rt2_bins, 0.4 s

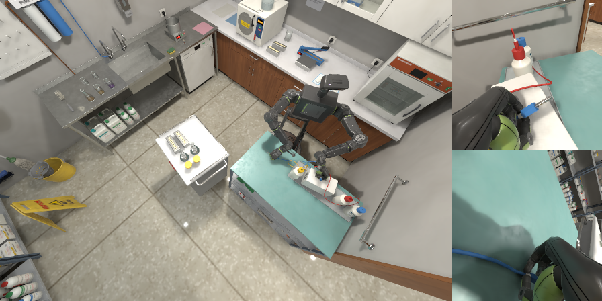R 497 -177 2, -30 -29 -91, 92 -33 -20, 0, tips 16 35 106, 19 52 109, 7 44 64, -10 42 57, -22 41 52. L 621 217 131, 41 -6 -91, -15 -99 -1, 0, tips 16 -41 105, 19 -50 107, 7 -45 63, -10 -43 56, -22 -41 51. Base. Camera 1235 -370 1513, -38 -14 -91, -37 93 1

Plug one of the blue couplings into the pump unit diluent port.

0 128 128 128 128 128 128 255 128 128 128 128 128 128 128 128 128 128 128 128 128 128 128 130 127 127 128 125 129 255 128 128 128 128 128 128 128 128 128 128 128 128 128 128 128 128 128 128
